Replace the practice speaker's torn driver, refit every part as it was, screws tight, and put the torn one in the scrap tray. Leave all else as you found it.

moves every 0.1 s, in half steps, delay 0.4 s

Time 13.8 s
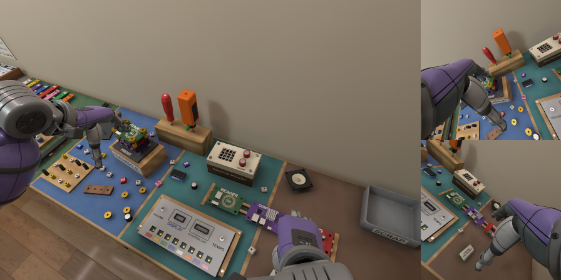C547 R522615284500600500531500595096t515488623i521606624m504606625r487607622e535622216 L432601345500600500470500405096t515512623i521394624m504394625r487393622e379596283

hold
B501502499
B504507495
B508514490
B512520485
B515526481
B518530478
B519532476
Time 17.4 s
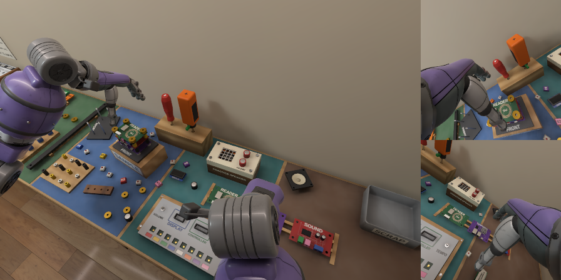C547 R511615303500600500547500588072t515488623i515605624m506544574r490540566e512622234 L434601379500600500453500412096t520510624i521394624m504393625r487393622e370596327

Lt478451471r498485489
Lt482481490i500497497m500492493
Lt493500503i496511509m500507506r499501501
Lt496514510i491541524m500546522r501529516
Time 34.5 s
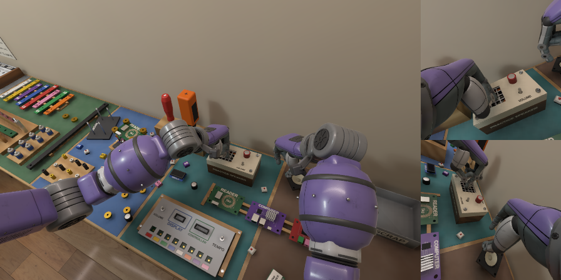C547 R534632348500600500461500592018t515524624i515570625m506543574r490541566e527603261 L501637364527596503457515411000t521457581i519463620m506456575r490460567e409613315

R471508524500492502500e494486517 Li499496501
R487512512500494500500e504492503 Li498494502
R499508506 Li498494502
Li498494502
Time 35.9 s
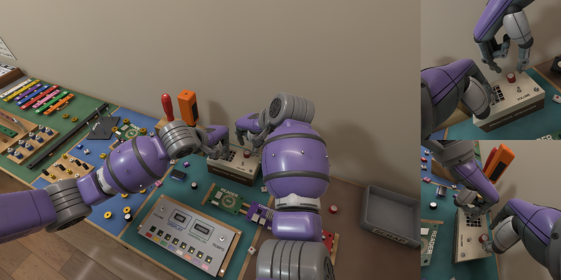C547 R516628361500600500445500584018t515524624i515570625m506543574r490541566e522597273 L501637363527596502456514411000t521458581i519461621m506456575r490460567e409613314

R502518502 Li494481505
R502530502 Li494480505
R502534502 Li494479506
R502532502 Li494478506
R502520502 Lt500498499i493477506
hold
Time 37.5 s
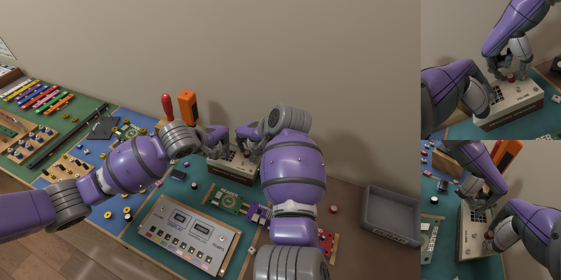C547 R516635361500600500445500584012t515528624i515567625m506543574r490541566e521599271 L501637363527596502456515411000t521457581i518455623m506456575r490460567e409613314

Rt500501500i500499500
Rt502515495i503485495m500500499r500500499
Rt503529487i505472487m500500497r500500497
Rt505538480i507463480 Li494483501
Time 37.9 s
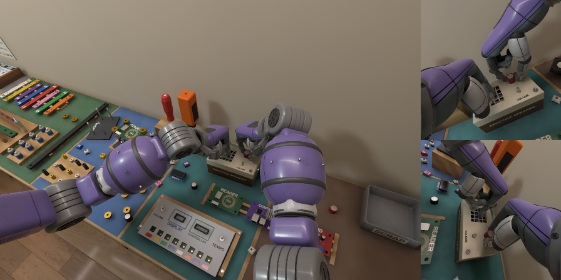C547 R516635361500600500445500584007t515532625i515564626m506543574r490541566e521599271 L501637363528596503456515411000t521456580i517449626m506456575r490460567e409613314

Rm500500497r500500497 Li495488501
Rt505537481m500500497r500500497 Li495490501
Rt506537480m500500497 Li496492500
Ri507464480m500500497r500500497 Li496494500
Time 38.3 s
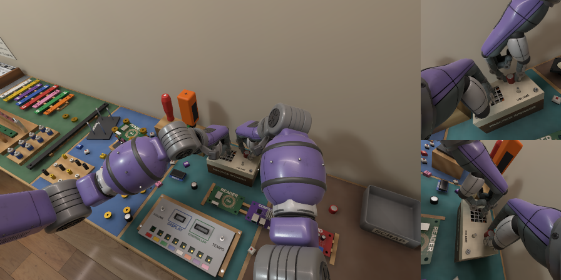C547 R516635361500600500445500584003t515534624i517562625m506543572r490541564e521599271 L501637363528596504456516411000t521456580i516443627m506456575r490460567e409614314

Li497496500
Rm500500497r500501497
R502498504 Li497496500
R502494504 Li497497500
R503492506m500501498r500501498 Li498498500
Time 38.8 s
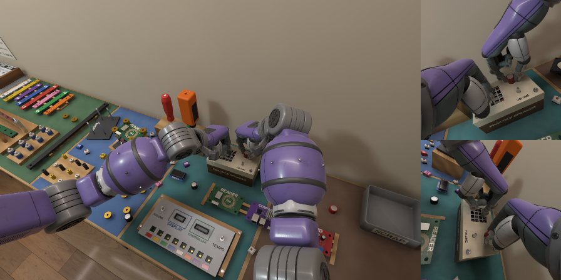C547 R516635361500600500445500584003t514535624i516561625m506543568r490541559e521599271 L501637363528596504456516412000t521456580i516443627m506456575r490460567e408614314

R503490506 Li497497500
R502488504 Li497498500
Rm500501498r499501500 Li498499500
R500502502
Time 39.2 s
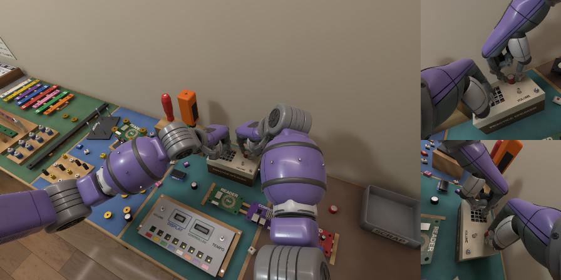C547 R516635360500600500445500583003t515535624i515561625m506543565r490542557e521599271 L502637364528596504456517412000t521456580i516445626m506456575r490460567e409614314

R501502504 Li498501500
R500500502 Li499502499
R500500502 Li499503499
R502500502 Li499504499
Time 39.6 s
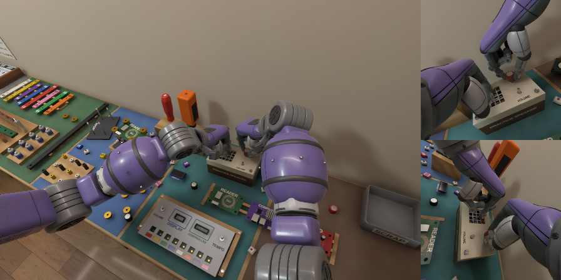C547 R516633361500600500445500584003t516535624i515562625m506545563r490543556e521599272 L502637364528596504456517412000t521456580i516445626m506456575r490460567e409613314

R502500504 Li500506498
R502500504 Li500506498
Li500506498
Li500508498
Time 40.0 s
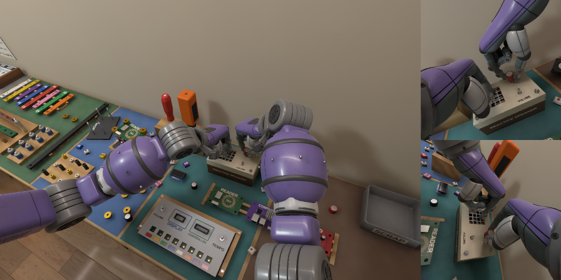C547 R516632361500600500445500584003t516535624i515562625m506545562r489543556e521599272 L502636364528596504457517412000t521456580i516444627m506456575r490460567e409613314

Li501509497
hold
hold
R500502502 Li501510497
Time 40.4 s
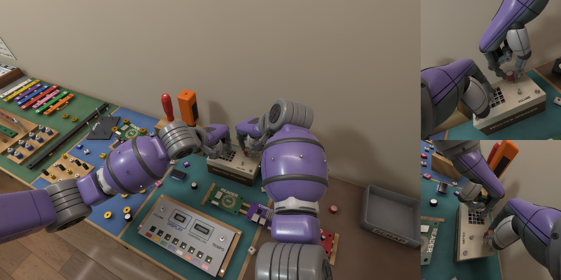C547 R516632361500600500445500584003t516535624i515562625m506545562r489543556e521598272 L502636364528596504457517412000t521456580i516445626m506456575r490460567e409613314

Li501511496
R500500500
Li502514495
R500502502 Li503516494
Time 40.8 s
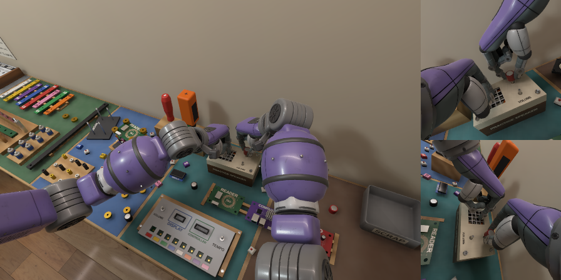C547 R516632361500600500445500584003t516535624i515562625m506545562r489543556e521598272 L502636364528596504457517411000t521456580i516446626m506456575r490460567e409613314

Li503517494
R502494502t503531485i507468484 Li503516494
R506482499500502500500t502527488i505472487
R515478490500506500500t502524490i505475489
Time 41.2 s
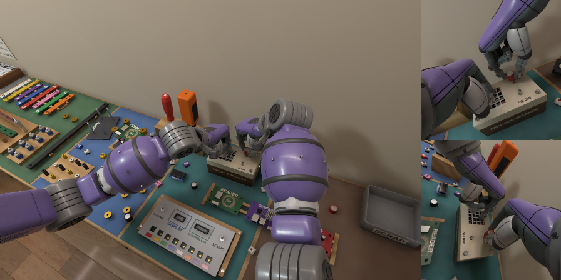C547 R516632361500600500445500584003t516535624i515562625m506545562r489543556e521598272 L502637364528596504457517411000t521456580i516447626m506456575r490460567e409613314

R525488479500510500500t501522491i504477491
R542504464500514500500t502521492i504478492
R558516450500520500500t501520492i504479492
R565524441498522502500t501519493i503480492
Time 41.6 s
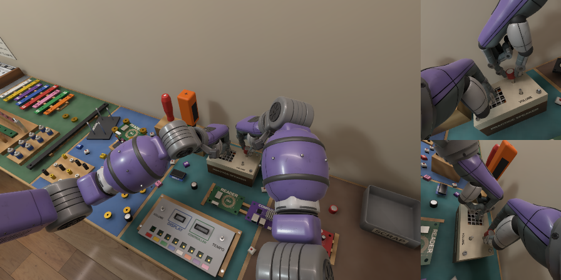C547 R517629360500600500446500584004t516535624i516562625m506545562r489543556e523598271 L501637365528596504457516411000t521456580i519455624m506456575r490460567e409613314

R571528439498524502500t502518494 Li500503498
R574528436500526500500i502480493 Li499502499
R574528436500526500500i503481493 Li499501499
R573528436500526500500 Li498498501
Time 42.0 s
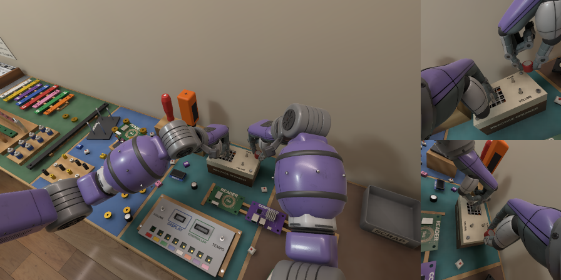C547 R526630351500600500457500590004t515535624i517562626m506545562r489543556e528603260 L501637364528596503457515411000t521457580i519459622m506456575r490460567e409613315

R569528437500524500500t502518493
R567528439498522500500 Li497496501
R556524450498520500500t502518494i503482493 Li498498500
R544528464498516500500 Li498498500
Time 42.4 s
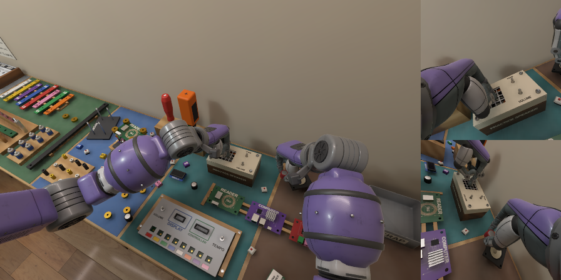C547 R542636337500600500475500597004t515534624i515562625m506545562r489543556e532607245 L502637364528596503457515411000t521456580i519460622m506456575r490460567e409613315

R529536478500510498500 Li497496501
R515540490
R506542497 Li497495501
R502536504 Li497494501
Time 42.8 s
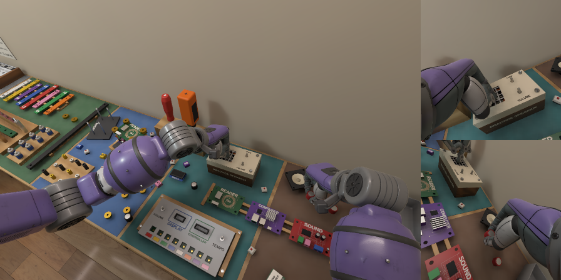C547 R556641325500600500491500600004t515534624i515562625m506545562r489543556e534608234 L501637364527596503456515411000t521458581i518458622m506456575r490460567e409613314

R501528504
R500516502 Li496493502
R500508502 Li496492502
hold
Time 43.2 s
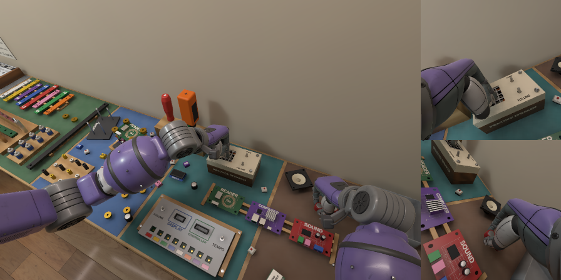C547 R559649322500600500494500600005t515534624i515561625m506545562r489543556e533610232 L501637364527596503456515411000t521458581i518458622m506456575r490460567e409613314

Li496491503
Li495491503
Rt501509497i501491497 L496528499i495490503
Rt499500500i500499500 L496516499i495489503
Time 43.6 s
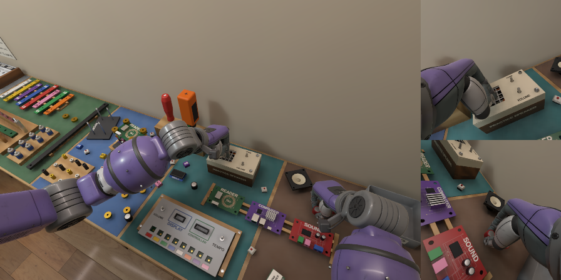C547 R559652322501600500494500600005t515534624i515561625m506545562r489543556e532610232 L501637364527596503456515411000t521458581i518458622m506456575r490460567e409613314

Rt500499500i500501500 L496502501i494487503
Rt500498500i500501500 L496488502i494487503
Rt500498500i500502500 L496468502i494489502
Rt500498500i500502500 L496452499i499500500
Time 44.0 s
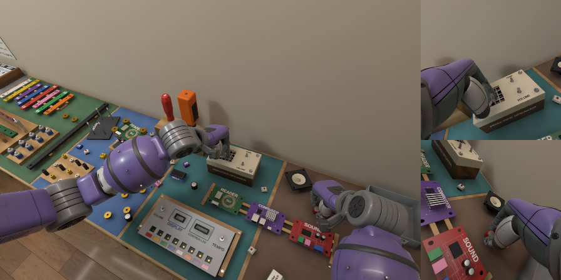C547 R559652322500600500494500600006t515533624i515562625m506545562r489543556e532610232 L501637363527596502456514411000t521456580i518456623m506456575r490460567e409613315

Rt501493500i500507500m500499504r500498504 L496452499i501504499e500484516
Ri500505500r500499505 L496458501i501505499e500484516
Rm500499508r501499505 L496472501e501492510
Rt500498500m500499507r501499505 Li500502499e501498504
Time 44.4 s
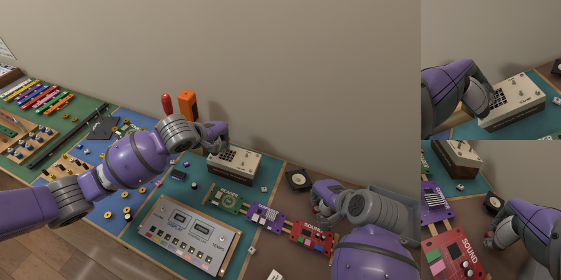C547 R559652323501600500494500600010t514530624i515565625m506545562r489543556e532610232 L500631363526597502456513411000t521456580i516447626m506456575r490460567e410612316

Rm500500506r500499505
Rm500499503r500499504
Rm500500502
Rm500500502 Li500498501
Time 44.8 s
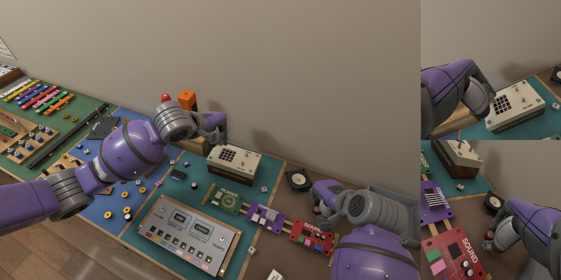C547 R559652323500600500494500600017t515524624i515570625m506544570r490541562e532610232 L499624363526597502456513411000t521456580i517453624m506456575r490460567e410610319

hold
R498502498 L500504498
hold
R500500498
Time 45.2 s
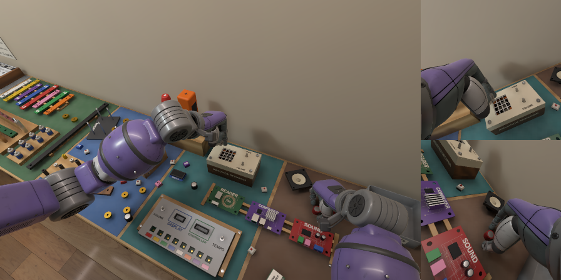C547 R559652323501600500494500600018t515524625i515570625m507543573r490540566e532610232 L500624363526597501456513411000t521456580i518454624m506456575r490460567e410610319

hold
hold
R500482500 L492494503506510503500
R498464502500502502500 L483486508515522506500
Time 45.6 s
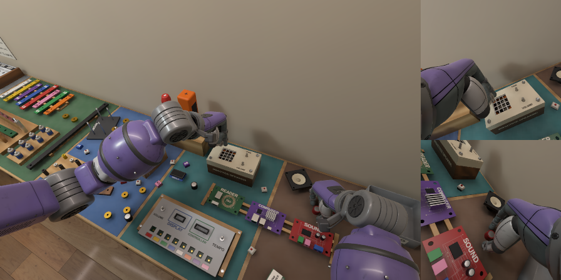C547 R558652322501600500494500600018t515524625i515570625m507543574r490540566e532610232 L499624363526597501456513411000t521456580i518453624m506456575r490460567e410610319

R493462509501504510500 L479482511519528508500
R486472516502508516500 L479482509519528508500
R481482523503510524500 L479482509521528509500
R475488527506512530500 L479482509521528509500
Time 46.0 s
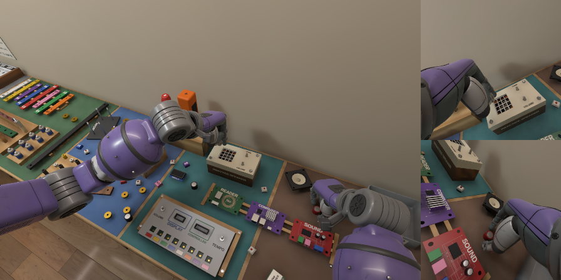C547 R558648322500600500495500600018t515524625i515570625m507543574r490540566e533610232 L498623364524597505449517416000t521456580i518453624m506456575r490460567e407609320

R476492529506514531500 L479482509519528508500
R474492532506514531500 L477482509519530508500
R474494532506514531500 L477482511519530510500
R474496530506514531500 L479482511519528510500
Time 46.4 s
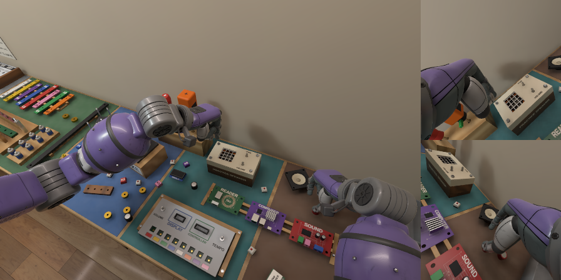C547 R554643327483599503502497600018t515524625i515570625m507543574r490540566e532610236 L493619366519597516431524431000t521456580i518453624m506456575r490460567e399606324

R476494529506514530500 L479482509519528508500
R474494530506514530500 L477482509519528508500
R474494530506514531500 L477482509519528510500
R473496528504514532500 L479484509519528510500
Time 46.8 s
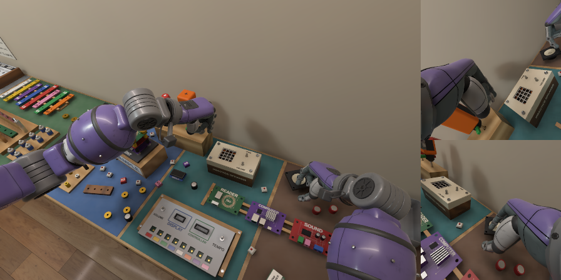C547 R547641334461591510514495599018t515524625i515570625m507543574r490540566e529611242 L488615369517595526417528453000t521456580i518453624m506456575r490460567e391601328

R473496528504514530500 L479484509519528508500
R472496530506514530500 L477484511519528508500
R472496530506514531500 L477484511519528510500
R471498528506512530500 L477482511519528510500
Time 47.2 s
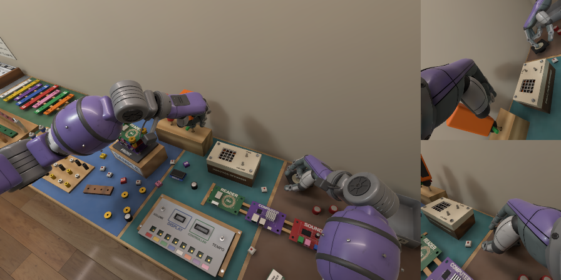C547 R541640341442579519525496597018t515524625i515570625m507543574r490540566e525612246 L483610371517591537407527476000t521456580i518453624m506456575r490460567e383596332

R469508524505510520500 L477482509519528508500
R468514520504506512500 L477482509521528507500
R481510510501502506500 L477484509519528510500
L477484511519528510500
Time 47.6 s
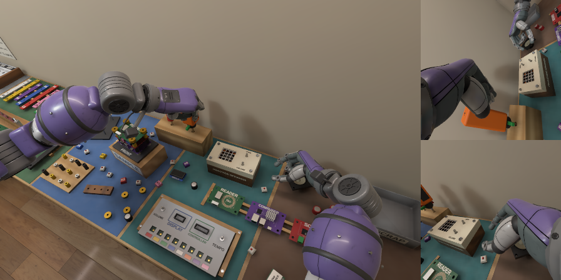C547 R534638348428564528535499594018t515524625i515570625m507543574r490540566e520614250 L478607374520586546403523500000t521456580i518453624m506456575r490460567e377589334

L477484511519528510500
R500500500 L477482509519530508500
L477484511519528508500
L479488513519526508500e484476502
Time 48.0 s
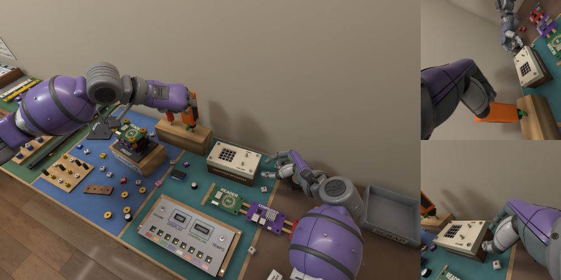C547 R529640350425559531538500592018t515524625i515570625m507543574r490540566e517615251 L473602376525580555404514524000t521456580i518453624m506456575r490460567e371583335

L489504511513518506500
L498516512506508503500
L501516508502504502500
hold
